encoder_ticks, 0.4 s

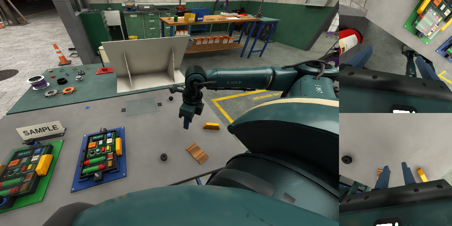R joints 71 81 -78 129 -96 87 21, 332 -324 79, 0 0 -100, 44 -90 0, 32. L joints -24 119 26 97 116 -85 19, 421 416 237, 0 0 -100, 0 -100 0, 110. Torso joints 398. Base. Head -37 44. Camera 95 -49 480, 58 -43 -69, -60 -80 0
2861,2969,1161,3513,954,3034,2290,32,1773,3404,2341,3154,3370,1076,2261,110,398,0,0,2048,1631,2549

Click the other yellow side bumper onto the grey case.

2818,3180,1155,3476,989,2952,1859,32,1772,3405,2341,3153,3370,1076,2260,110,398,0,0,2048,1631,2548
